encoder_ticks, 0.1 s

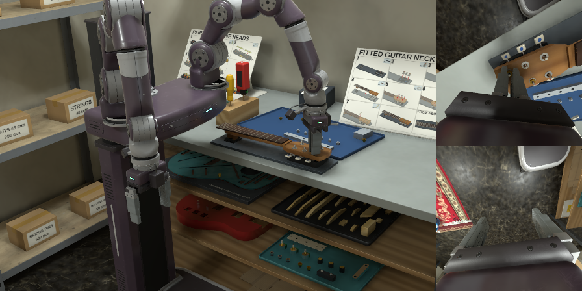R joints 32 19 32 118 0 11 -32, 301 -338 86, 0 0 -100, 0 100 0, 94. L joints 11 28 35 94 0 22 40, 424 262 67, 1 0 -100, -79 62 0, 12. Torso joints 744. Base. Camera 1237 -1153 767, -60 70 -39, 77 64 -5
2411,2266,2413,3391,2050,2170,1683,94,2178,2371,2445,3121,2051,2299,2504,12,744,0,0,2048

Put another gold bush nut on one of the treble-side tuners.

2411,2266,2413,3392,2050,2170,1682,94,2179,2371,2444,3119,2052,2304,2178,8,744,0,0,2048
